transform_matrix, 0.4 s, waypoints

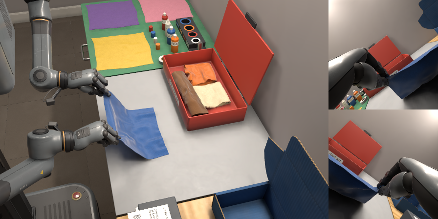R 352 -144 124, 66 0 -75, 75 1 66, 0, tips 14 42 124, 24 52 125, 6 45 63, -14 43 56. L 359 75 123, 66 -10 -75, -74 11 -66, 0, tips 14 -41 124, 24 -52 125, 6 -44 67, -13 -42 60. Base. Camera 300 -844 971, 20 67 -72, 96 -28 1
right matrix: -0.005 0.747 0.665 0.352 1.000 0.008 -0.002 -0.144 -0.007 0.665 -0.747 0.124; gripper: 0.000; thumb: 0.014 0.042 0.124; index: 0.024 0.052 0.125; middle: 0.006 0.045 0.063; ring: -0.014 0.043 0.056
left matrix: -0.149 -0.739 0.657 0.359 -0.989 0.110 -0.101 0.075 0.002 -0.664 -0.748 0.123; gripper: 0.000; thumb: 0.014 -0.041 0.124; index: 0.024 -0.052 0.125; middle: 0.006 -0.044 0.067; ring: -0.013 -0.042 0.060
base: 0.000 0.000 0.000

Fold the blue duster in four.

right matrix: -0.009 0.825 0.565 0.380 1.000 0.015 -0.006 -0.144 -0.013 0.565 -0.825 0.166; gripper: 0.001; thumb: 0.018 0.055 0.120; index: 0.023 0.038 0.120; ring: -0.013 0.042 0.057
left matrix: -0.150 -0.813 0.562 0.387 -0.989 0.121 -0.088 0.075 0.003 -0.569 -0.822 0.165; thumb: 0.018 -0.049 0.122; index: 0.023 -0.044 0.123; ring: -0.014 -0.042 0.060
